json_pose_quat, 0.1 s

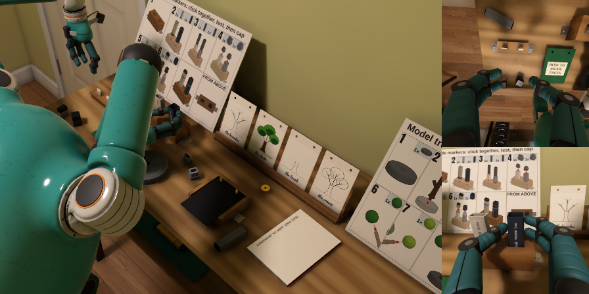R 481 74 81, 100 6 -3, 6 -100 3, 27, tips 0 -21 145, 12 23 147, -12 22 146. L 392 331 162, 1 -1 -100, 0 -100 1, 45, tips 0 32 145, 12 -30 146, -12 -30 146. Base. Camera -188 -809 980, 51 52 -68, 72 -69 1
{"right": {"position": [0.481, 0.074, 0.081], "rotation": [0.010, -0.717, -0.035, -0.696], "gripper": 0.027, "thumb": [0.000, -0.021, 0.145], "index": [0.012, 0.023, 0.147], "middle": [-0.012, 0.022, 0.146]}, "left": {"position": [0.392, 0.331, 0.162], "rotation": [0.005, 1.000, 0.000, 0.006], "gripper": 0.045, "thumb": [0.000, 0.032, 0.145], "index": [0.012, -0.030, 0.146], "middle": [-0.012, -0.030, 0.146]}, "base": [0.000, 0.000, 0.000]}

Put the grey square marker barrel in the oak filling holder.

{"right": {"position": [0.480, 0.074, 0.081], "gripper": 0.033, "thumb": [0.000, -0.027, 0.145], "index": [0.012, 0.028, 0.147], "middle": [-0.012, 0.027, 0.146]}, "left": {"index": [0.012, -0.031, 0.146], "middle": [-0.012, -0.031, 0.146]}}
